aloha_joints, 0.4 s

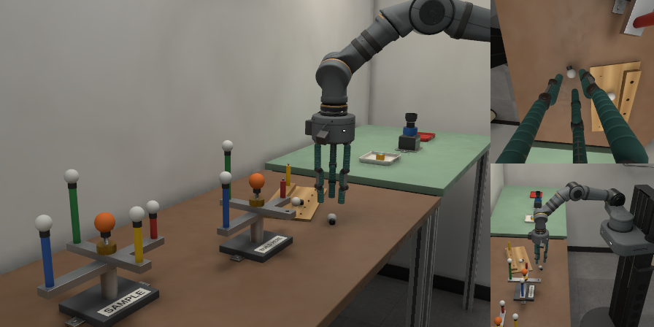R joints 96 -104 67 64 -15 57 46, 514 -93 871, -1 0 -100, 80 59 0, 41. Torso joints 840. Base. Camera 327 1143 1253, 30 -92 -24, -95 -31 0
[1.683, -1.814, 1.176, 1.121, -0.260, 0.991, 0.799, 0.32, 0.840, 0.000, 0.000, 0.000]

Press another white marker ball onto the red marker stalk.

[1.688, -1.818, 1.204, 1.107, -0.254, 0.976, 0.921, 0.32, 0.840, 0.000, 0.000, 0.000]
